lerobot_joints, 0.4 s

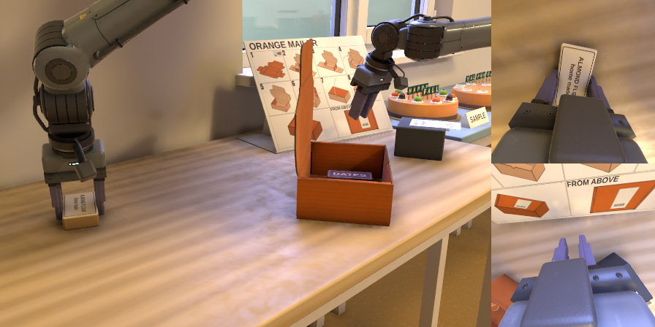R joints 0 17 -63 105 50 -75 13, 334 -46 870, 37 1 -93, 2 -100 0, 24. L joints 12 50 0 26 -57 -11 3, 331 684 798, 26 -9 -96, -32 -95 0, 57. Torso joints 658. Base. Camera -483 945 1133, 76 -58 -30, -61 -79 0
{"right_j1.pos": -0.2, "right_j2.pos": 16.9, "right_j3.pos": -62.7, "right_j4.pos": 105.1, "right_j5.pos": 49.9, "right_j6.pos": -74.8, "right_j7.pos": 13.3, "right_grip.pos": 26, "left_j1.pos": 12.0, "left_j2.pos": 50.3, "left_j3.pos": 0.2, "left_j4.pos": 25.5, "left_j5.pos": -56.9, "left_j6.pos": -11.2, "left_j7.pos": 2.6, "left_grip.pos": 61, "t1.pos": 658.2, "forward.pos": 0.0, "left.pos": 0.0, "turn_left.pos": 0.0}

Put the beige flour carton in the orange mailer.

{"right_j1.pos": -0.2, "right_j2.pos": 16.9, "right_j3.pos": -62.6, "right_j4.pos": 105.1, "right_j5.pos": 49.8, "right_j6.pos": -74.8, "right_j7.pos": 13.3, "right_grip.pos": 26, "left_j1.pos": 1.4, "left_j2.pos": 53.1, "left_j3.pos": 7.1, "left_j4.pos": 41.5, "left_j5.pos": -60.9, "left_j6.pos": -13.6, "left_j7.pos": 12.6, "left_grip.pos": 58, "t1.pos": 658.2, "forward.pos": 0.0, "left.pos": 0.0, "turn_left.pos": 0.0}
